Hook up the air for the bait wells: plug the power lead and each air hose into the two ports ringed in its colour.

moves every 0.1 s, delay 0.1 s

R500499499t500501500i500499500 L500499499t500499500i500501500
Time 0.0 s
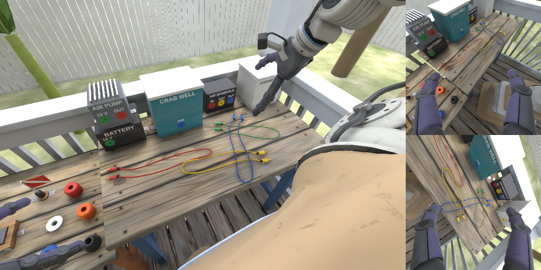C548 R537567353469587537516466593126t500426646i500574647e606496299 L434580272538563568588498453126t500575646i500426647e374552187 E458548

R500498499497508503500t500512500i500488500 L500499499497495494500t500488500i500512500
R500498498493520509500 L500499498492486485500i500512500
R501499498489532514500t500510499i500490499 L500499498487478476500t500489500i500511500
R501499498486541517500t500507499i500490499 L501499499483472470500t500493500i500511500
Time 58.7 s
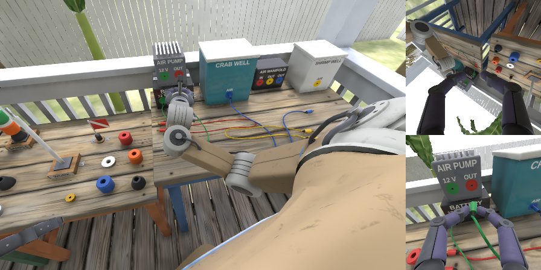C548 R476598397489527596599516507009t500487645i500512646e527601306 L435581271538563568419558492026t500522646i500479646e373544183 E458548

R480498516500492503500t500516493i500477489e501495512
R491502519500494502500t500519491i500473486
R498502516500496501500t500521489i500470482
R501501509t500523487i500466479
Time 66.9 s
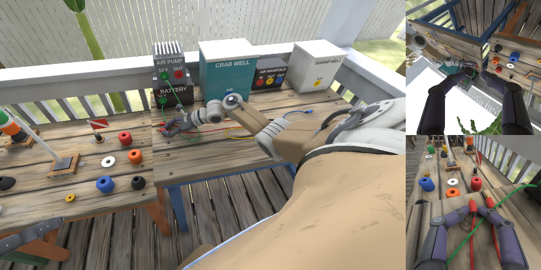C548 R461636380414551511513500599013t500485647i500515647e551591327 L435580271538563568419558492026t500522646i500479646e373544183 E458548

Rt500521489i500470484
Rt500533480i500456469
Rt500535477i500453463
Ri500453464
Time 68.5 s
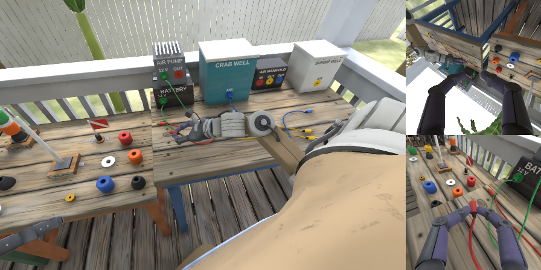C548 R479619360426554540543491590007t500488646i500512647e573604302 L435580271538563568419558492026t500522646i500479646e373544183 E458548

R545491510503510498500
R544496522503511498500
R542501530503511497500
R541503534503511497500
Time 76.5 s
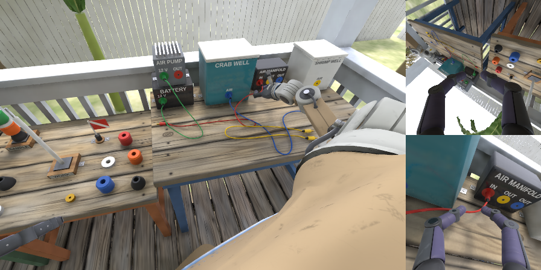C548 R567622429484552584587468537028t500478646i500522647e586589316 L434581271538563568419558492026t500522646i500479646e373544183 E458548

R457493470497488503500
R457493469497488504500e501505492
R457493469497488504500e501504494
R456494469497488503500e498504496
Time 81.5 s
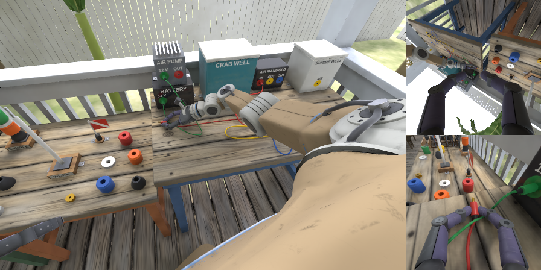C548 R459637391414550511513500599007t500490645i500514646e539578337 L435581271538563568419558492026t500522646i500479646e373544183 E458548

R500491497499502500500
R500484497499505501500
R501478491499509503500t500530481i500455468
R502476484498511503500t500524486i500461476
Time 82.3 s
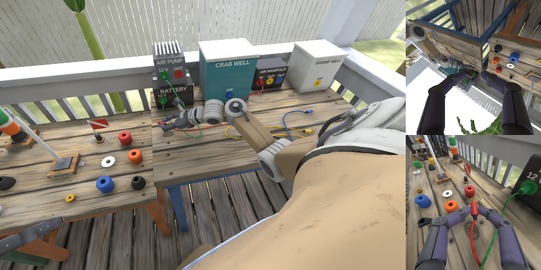C548 R461626376417548529537506593008t500489645i500514647e552600316 L435581271538563568419558492026t500522646i500479646e373544183 E458548

R520486461497514504500t500530481i500455468
R531481471496515504500t500532479i500453465
R539478481496514504500
R544477485497514504500
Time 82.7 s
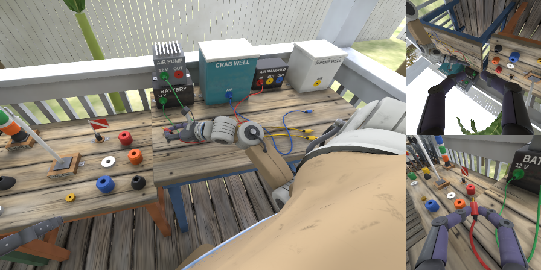C548 R472619362423546545556514582007t500490645i500514646e559609294 L435580271538563568419558492026t500522646i500479646e373544183 E458548

R541477491497513504500
R535476497497514504500e514498486
R521478513497514503500e496500501
R504481530497513503500e479502519
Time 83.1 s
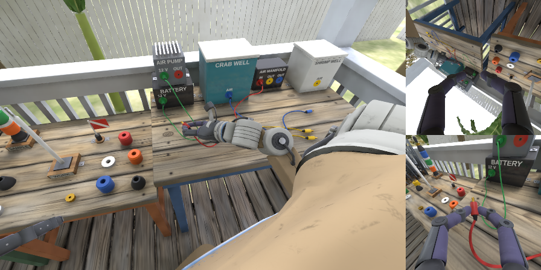C548 R488610360432544558571521568007t500490645i500514646e568609283 L435580271538563568419558492026t500522646i500479646e373544184 E458548

R493482541497514503500t500528483i500456470
R489482546496514503500t500523487i500463477
R488481547496514503500t500522488i500464479
R488481547497514503500t500525486i500460475
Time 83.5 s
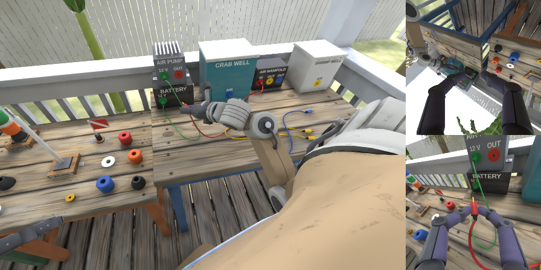C548 R486603378443545568582528551008t500489645i500514646e556609293 L435581271538563568419558492026t500522646i500479646e373544183 E458548

R487481547497514503500t500529482i500457470
R488483546497515503500t500531479i500453465
R490489542498515503500t500532479
R492496540498514503500
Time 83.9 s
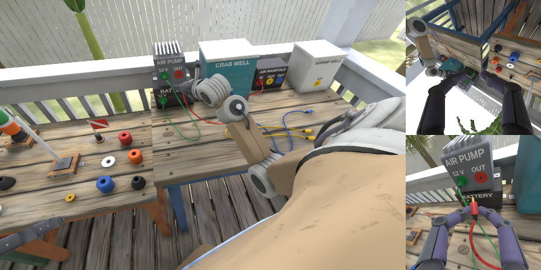C548 R480596399456547576589534531007t500490645i500514646e545605308 L435581271538563568419558492026t500522646i500479646e373544183 E458548

R495499532498512502500e494480531
R497500521499509501500
R499500511500505501500
Rt500528483i500456470
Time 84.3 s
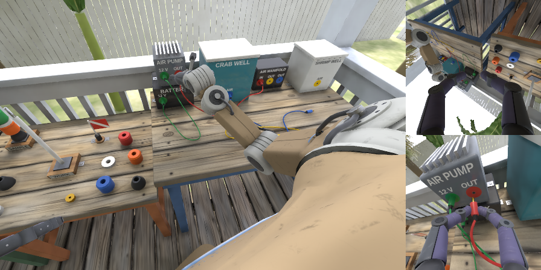C548 R478597411467548581591537515007t500490645i500514646e543597320 L435580271538563568419558492026t500522646i500479646e373544183 E458548

Rt500523487i500463477
Rt500518491i500470484
R501499500t500515494i500474488
Rt500516493i500473487
R500498502496500499500t500521489i500468482
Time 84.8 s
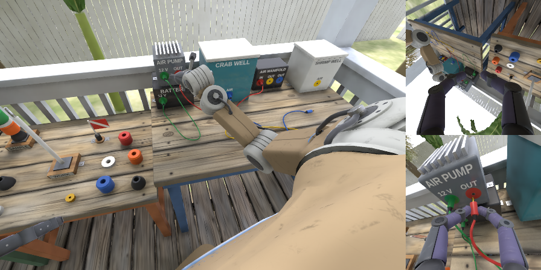C548 R478597411467548581591538515008t500489645i500514647e543596321 L435580271538563568419558492026t500522646i500479646e373544183 E458548

R499497504490499498500t500522488i500467481
R498497507486499497500t500523487i500465479
R498498508484498496500
R498497508488498497500t500524486i500463477
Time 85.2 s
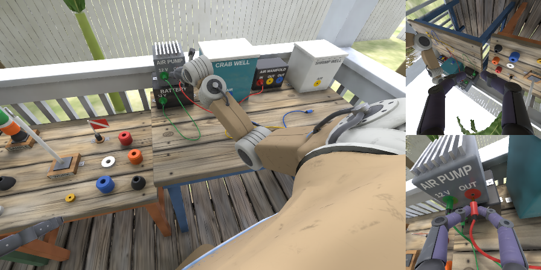C548 R477597414468559574592537511008t500489645i500514647e535593323 L435580271538563568419558492026t500522646i500479646e373544183 E458548

R498497508494499499500t500528483i500457471
R499497508t500526484i500460474
R499498508t500520490i500468483
Rt500509496i500484494
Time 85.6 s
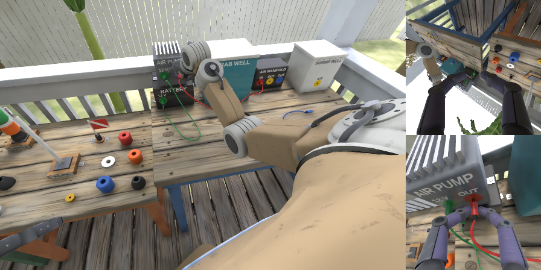C548 R476597417468568566593536509007t500490645i500514646e528587326 L435580271538563568419558492026t500522646i500479646e373544183 E458548

R500499503t500499500i500499500
R501498501t500497500i500502500
Rt500496500i500503500
R502499498506500501500
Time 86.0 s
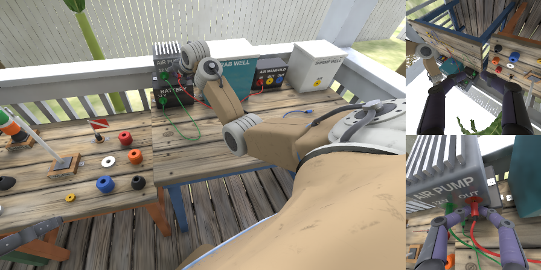C548 R476597418468568566593536509012t500488645i500516647e528586327 L435581271538563568419558492026t500522646i500479646e373544183 E458548

R503500493512500503500
R504501491516499504500
R503501491517499504500t500498501e529518488
R503502490512500503500
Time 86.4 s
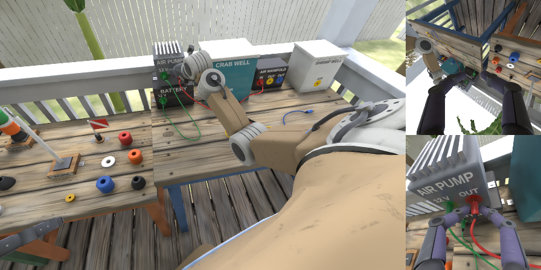C548 R477597416466556575592537514016t500485645i500518647e534593323 L435580271538563568419558492026t500522646i500479646e373544183 E458548

R504502488505500501500t500498501
R503500490t500498500
R501499495
hold
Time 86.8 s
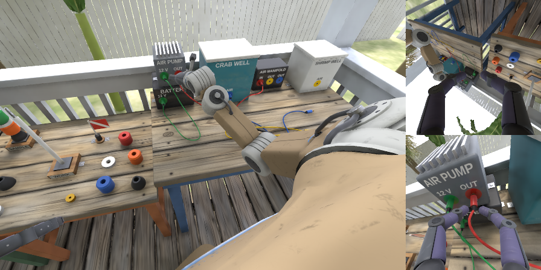C548 R478598412464547581591537519019t500483646i500518647e541597319 L435581271538563568419558492026t500522646i500479646e373544183 E458548

Rt500502500i500497499
Rt500504500i500494499
Rt500504500i500494500
Rt500504500i500495500
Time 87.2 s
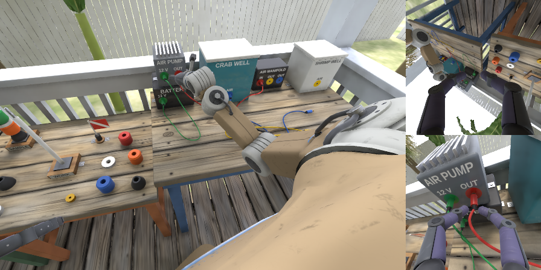C548 R478598412464547581591537519015t500484646i500516646e541597319 L435581271538563568419558492026t500522646i500479646e373544183 E458548

Rt500504500i500496500
Rt500507498i500490496
Rt500520489i500470482
R501498499t500529482i500457469
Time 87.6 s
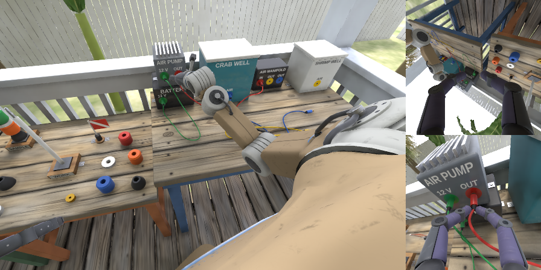C548 R478598412464547581591537519005t500489646i500511647e541597319 L435581271538563568419558492026t500522646i500479646e373544183 E458548

Ri500459470
R500498501t500529481i500456465
R499498504
R498497511t500529481i500455465
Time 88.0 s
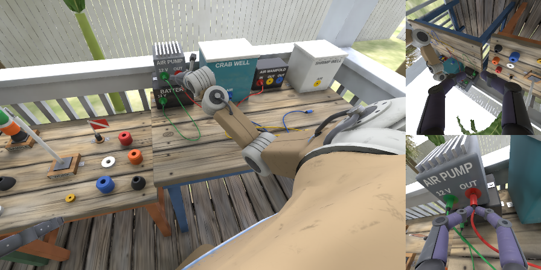C548 R478598413465547581591537518001t500492644i500510646e541597319 L435581271538563568419558492026t500522646i500479646e373544183 E458548

R496497519t500529480i500454463
R496498519t500530479i500453461
Rt500532478i500451459
Rt500534474i500448452
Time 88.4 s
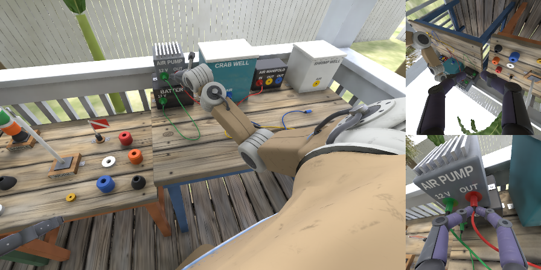C548 R477598417465548580591537518001t500493643i500511645e538595323 L434581272538562568419558493026t500522646i500479646e373545185 E458548

Rt500536472i500447449
Rt500536471i500446448
hold
R499499509t500530478i500451459
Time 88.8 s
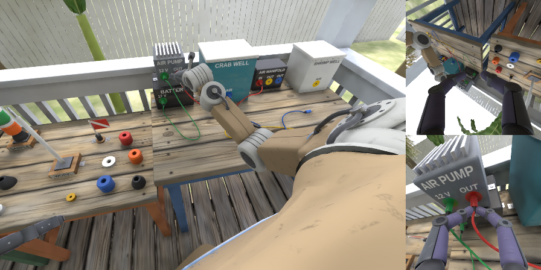C547 R477598417465548580591537518001t500493643i500511645e538595323 L435581272538563568419558492026t500522646i500479646e373544186 E458548

R500499502500500500500t500511493i500473485
R501499499t500491502i500503500
R501498499t500486503i500512501
R503495495502497499500t500485503i500515502
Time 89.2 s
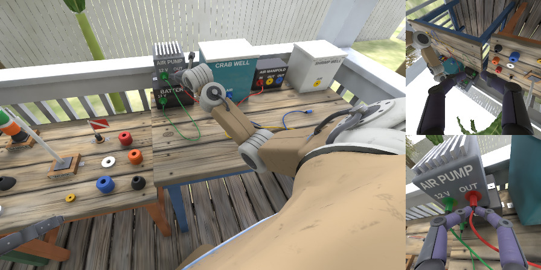C548 R477598415466549580592537517006t500488644i500511645e539596321 L435581271538563568419558492026t500522646i500479646e373544184 E458548

R506492489503495498500t500490502
R508489480504492496500t500498501i500504501e512508493
R508486473506489493500t500501500
R502486469507487492500i500498500
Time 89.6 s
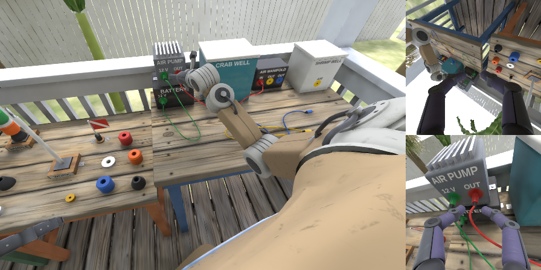C548 R479595409461547579591531527030t500477646i500523647e542598318 L435581271538563568419558492026t500522646i500479646e373544183 E458548

R493487468507486492500
R485492468507485492500
R481499469507485492500e503505492
R480508470507486492500e511504494
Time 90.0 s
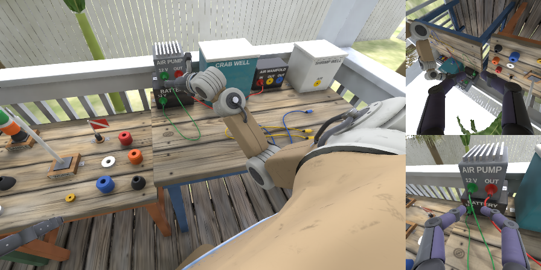C548 R475591395450544575586515549027t500478646i500522647e544602312 L435581271538563568419558492026t500522646i500479646e373544183 E458548

R481515471507486493500
R484515477506488494500
R489511484504492496500
R495507490502496498500
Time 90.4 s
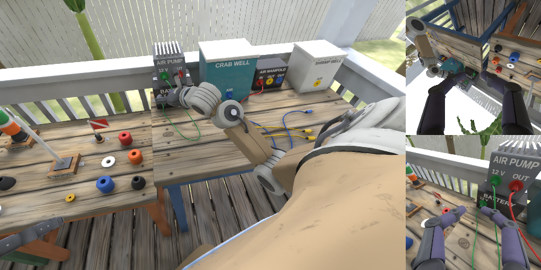C548 R466597384441543569576501565027t500478646i500522647e549604309 L435581271538563568419558492026t500522646i500479646e373544183 E458548

R499502496501498499500
hold
hold
hold
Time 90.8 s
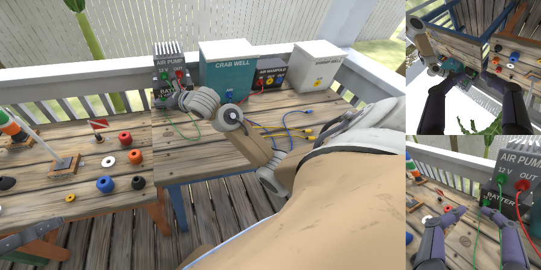C548 R465598383440542568575499567027t500478646i500522647e550604309 L435581271538563568419558492026t500522646i500479646e373544183 E458548

hold
hold
R502498500
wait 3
B500499498
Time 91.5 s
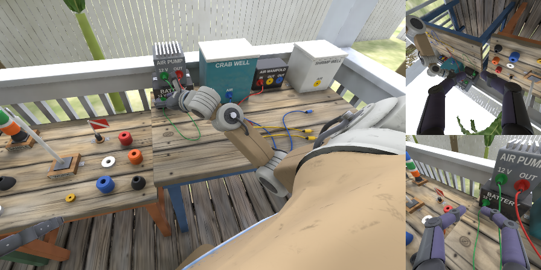C548 R466598383440542568575499567027t500478646i500522647e550604309 L435581271538563568419558492026t500522646i500479646e373544183 E458548

B501496493
B502492486
B503489479
B504485472
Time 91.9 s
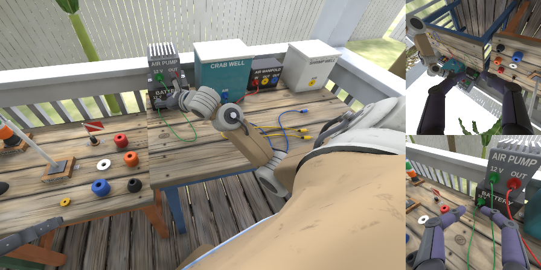C548 R466598383440542568575499567027t500478646i500522647e549604309 L435581271538563568419558492026t500522646i500479646e374544182 E458548

B505481465
B505477459
B506474453
B507471447
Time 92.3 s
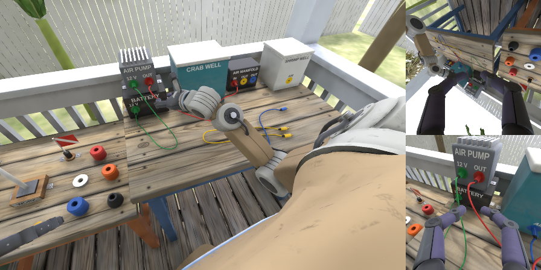C548 R466598383440542568575499567027t500478646i500522647e548604309 L435581271538563568419558492026t500522646i500479646e374544180 E458548

B507469443
B507466438
B508464434
B508461429
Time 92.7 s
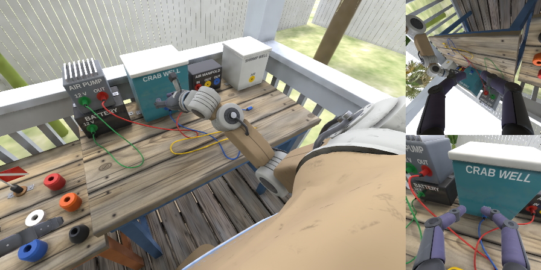C548 R466598383440542568575499567027t500478646i500522647e547604308 L435581271538563568419558492026t500522646i500479646e374544178 E458548

B508460427
B509457422
B509456420
B509455418
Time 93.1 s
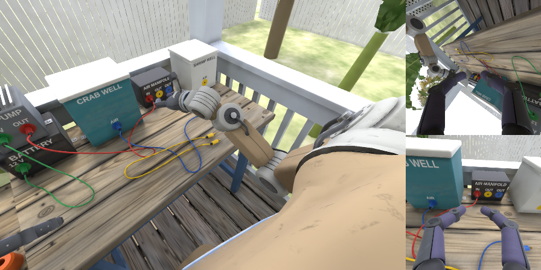C548 R466598383440542568575499567027t500478646i500522647e547604308 L435581271538563568419558492026t500522646i500479646e374544177 E458548

B509455418
B509453415
B509453415
B510453415
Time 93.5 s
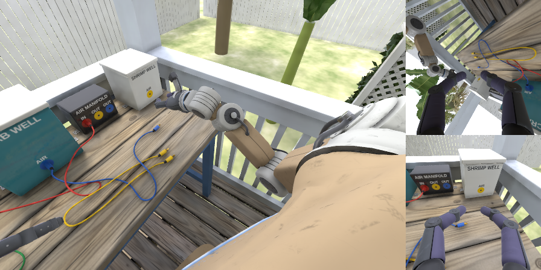C548 R466598383440542568575499567027t500478646i500522647e551604309 L435581271538563568419558492026t500522646i500479646e374544183 E458548

B509455417
B509454417
B509456421
B508459425
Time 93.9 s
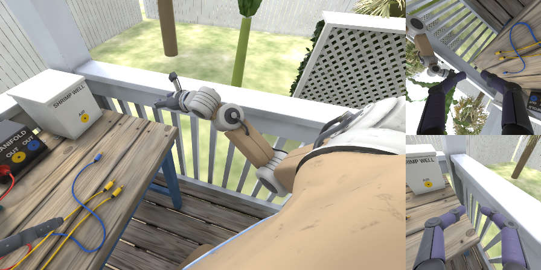C548 R466598383440542568574499567027t500478646i500522647e547604308 L435581271538563568419558492026t500522646i500479646e374544177 E458548

B508460427
B508461430
B508464435
B507467439
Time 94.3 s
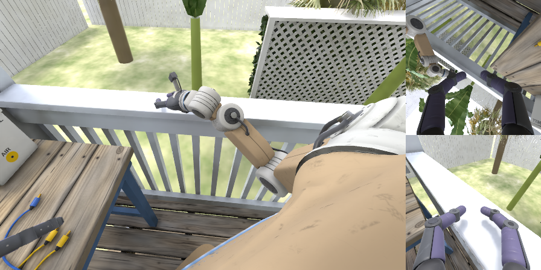C548 R466598383440542568574499567027t500478646i500522647e547604308 L435581271538563568419558492026t500522646i500479646e373544178 E458548

B507470445
B506472450
B506475455
B505479460
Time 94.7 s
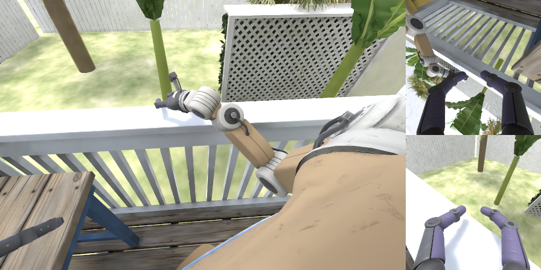C548 R466598383440542568574500567027t500478646i500522647e550604308 L435581271538563568419558492026t500522646i500479646e373544183 E458548

B504482467
B504485473
B503489481
B502493487
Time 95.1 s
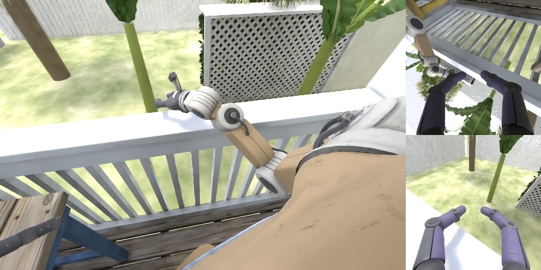C548 R466598383440542568574500567027t500478646i500522647e549604308 L435581271538563568419558492026t500522646i500479646e373544181 E458548

B501497494
hold
hold
hold
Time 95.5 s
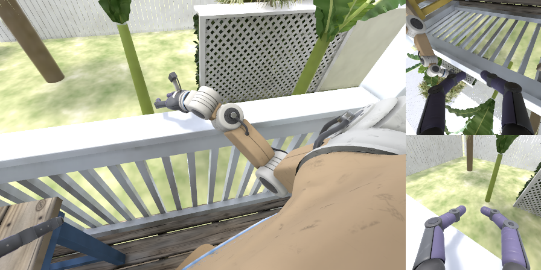C548 R466598383440542568574499567027t500478646i500522647e550604309 L435581271538563568419558492026t500522646i500479646e373544183 E458548

hold
hold
E511500
E536500
E569500
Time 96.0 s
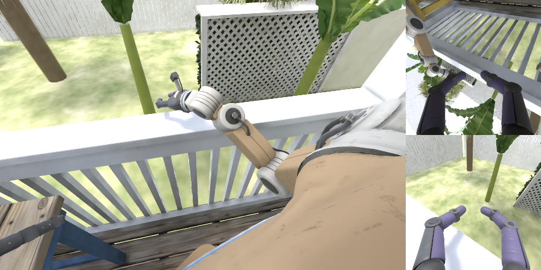C548 R469598384441542569576499565027t500478646i500522647e552604307 L436581272540563567419558494026t500522646i500479646e372544186 E459548

E601500
E623500
E631500
E626500
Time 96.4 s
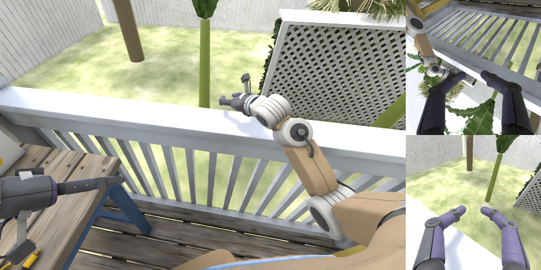C548 R536598382475542587596499528027t500478646i500522647e579604279 L459581295564563545423558528026t500522646i500479646e366544243 E484548

E605501
E570501
hold
hold
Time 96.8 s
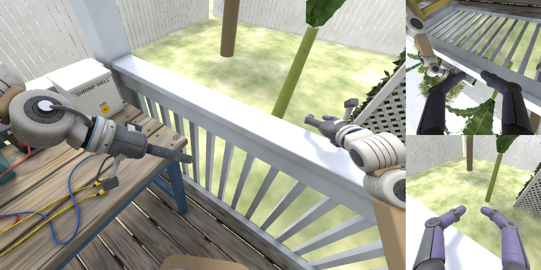C548 R596598353514542590599499485027t500478646i500522647e593604241 L490581305577563514442558558026t500522646i500479646e383544297 E508548

hold
hold
hold
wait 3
L501498500498498499500
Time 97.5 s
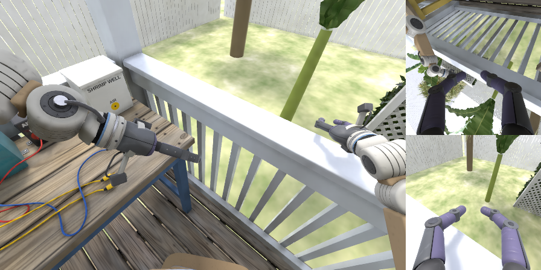C548 R599598350516542589598499482027t500478646i500522647e593604238 L492581306577563512444558559026t500522646i500479646e385544300 E510548

L502497503494496497500
L503497506491493495500e498513497
L504496509487490493500e500519497
L504496512484488491500e497521494
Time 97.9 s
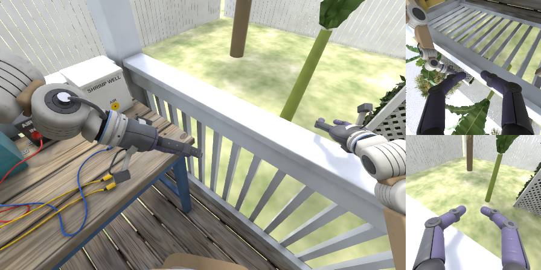C548 R599598350516542589598499482027t500478646i500522647e593604238 L493580308579560512443566548026t500522646i500479646e385547300 E510548

L502497517480485489500e496523491
L499498522478483488500e497525489
L495501526475481488500e494528486
L489504530472478486500e494528482
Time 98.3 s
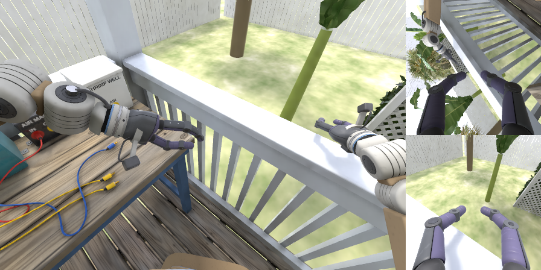C548 R599598350516542589598499482027t500478646i500522647e593604238 L494579317585551513448585511026t500522646i500479646e383556296 E510548

L483508534470476486500e493528479
L475514536469475486500e493527476
L468520537469473485500e492526472
L459526537469471485500e491524469
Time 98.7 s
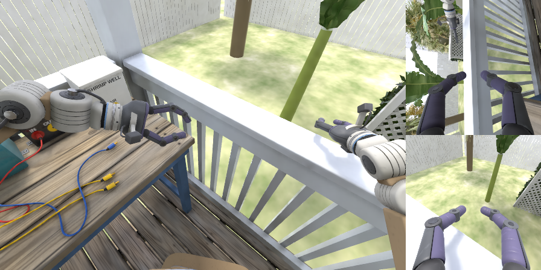C548 R599598350516542589598499482027t500478646i500522647e593604238 L485584332588541523472585456026t500522646i500478646e380568287 E510548

L451531534469471486500e491521468
L444536530470471487500e491517467
L439538523472471488500e491513467
L434540517474471488500e491509466
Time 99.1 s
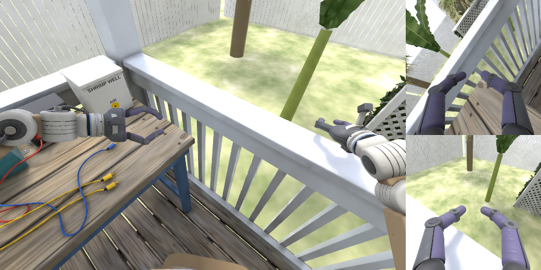C548 R599598350516542589598499482027t500478646i500522647e593604238 L462599348582538542516556419026t500522646i500478646e376576274 E510548

L433539510477473489500e491505468
L432538505479474491500e492502471
L434534500481475493500
L440529495485478494500
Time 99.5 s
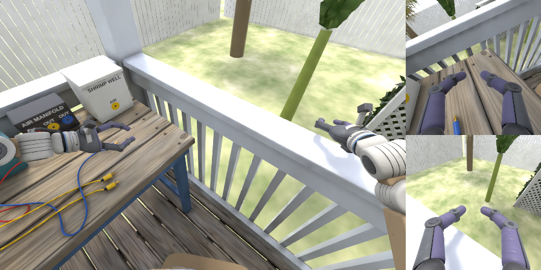C548 R599598350516542589598499482027t500478646i500522647e593604238 L432616353568544558555521419026t500522646i500478646e372578259 E510548

L448523493488481495500
L456518492490484496500
L465513492492487498500
L475509493495491499500
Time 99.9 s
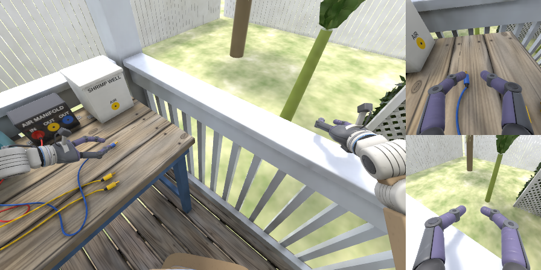C548 R600598350516542589598499482027t500478646i500522647e593604238 L409626350555551566576503435026t500522646i500478646e369577250 E510548

L486504495497495499500
L495500497
L500499499
hold
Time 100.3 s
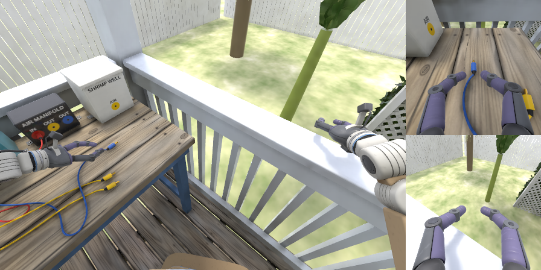C548 R600598350516542589598499482027t500478646i500522647e593604238 L404628349551553568580499440026t500522646i500478646e369577247 E510548

hold
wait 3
L502498498
hold
L502498499
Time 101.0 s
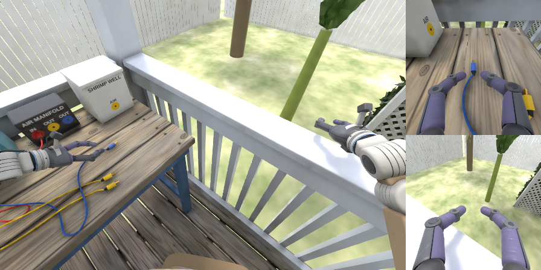C548 R600598350516542589598499482027t500478646i500522647e593604238 L404628349551553568580500440026t500522646i500478646e369577247 E510548

hold
hold
L505503505
L510509511500499501500
